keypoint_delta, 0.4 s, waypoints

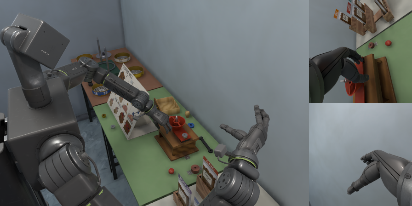R 205 438 543, -17 6 98, 90 -41 18, 81, tips 13 -10 103, 18 89 104, 3 90 105, -11 90 102, -24 88 86. L 3 879 1024, 16 95 26, -83 -1 56, 41, tips 13 -13 105, 20 -66 105, 5 -66 105, -8 -34 55, -18 -32 50. Base. Camera 1058, -3 57 82, 100 5 0

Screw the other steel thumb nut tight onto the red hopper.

R500500501500500499500500499 L362538572465500488491499525t500500500i500500500m500500500r500500499l500500500 B500500500
